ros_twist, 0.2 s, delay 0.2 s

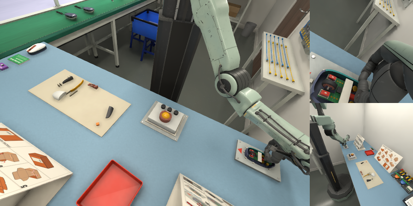R 507 413 25, 0 0 -100, -83 56 0, 0, tips 22 50 126, 25 63 130, 8 53 78, -13 50 69. Base. Camera 766 -152 621, -64 6 -76, -4 99 11

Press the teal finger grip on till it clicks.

twist: {linear: {x: -0.002, y: -0.002, z: 0.034}, angular: {x: -0.01, y: 0.00, z: 0.04}}
gripper: {position: 0.000}
thumb: {thumb_x: 0.000, thumb_y: 0.000, thumb_z: 0.000}
index: {index_x: 0.000, index_y: 0.000, index_z: 0.000}
middle: {middle_x: 0.000, middle_y: 0.000, middle_z: 0.000}
ring: {ring_x: 0.000, ring_y: 0.000, ring_z: 0.000}
cmd_vel: {linear: {x: 0.000, y: 0.000}, angular: {z: 0.00}}
